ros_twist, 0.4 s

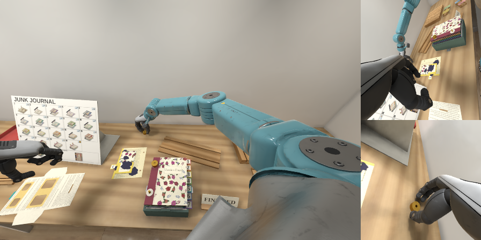R 674 -268 22, 0 0 -100, 97 25 0, 36, tips 15 21 124, 24 72 125, 6 72 125. L 548 102 202, 0 0 -100, -1 100 0, 20, tips 17 -22 106, 17 -71 108, 6 -43 74. Base. Head -43 40. Camera 136 -58 557, 56 -52 -64, -68 -73 0

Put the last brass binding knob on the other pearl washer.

right_twist: {linear: {x: -0.001, y: 0.001, z: -0.016}, angular: {x: 0.00, y: 0.00, z: 0.00}}
right_gripper: {position: 0.033}
right_thumb: {thumb_x: 0.000, thumb_y: 0.005, thumb_z: 0.000}
right_index: {index_x: 0.000, index_y: -0.006, index_z: 0.000}
right_middle: {middle_x: 0.000, middle_y: -0.006, middle_z: 0.000}
left_twist: {linear: {x: 0.000, y: 0.000, z: 0.000}, angular: {x: 0.00, y: 0.00, z: 0.00}}
left_gripper: {position: 0.020}
left_thumb: {thumb_x: 0.000, thumb_y: 0.000, thumb_z: 0.000}
left_index: {index_x: 0.000, index_y: 0.000, index_z: 0.000}
left_middle: {middle_x: 0.000, middle_y: 0.000, middle_z: 0.000}
cmd_vel: {linear: {x: 0.000, y: 0.000}, angular: {z: 0.000}}
head: {pan: 0.00, tilt: 0.00}
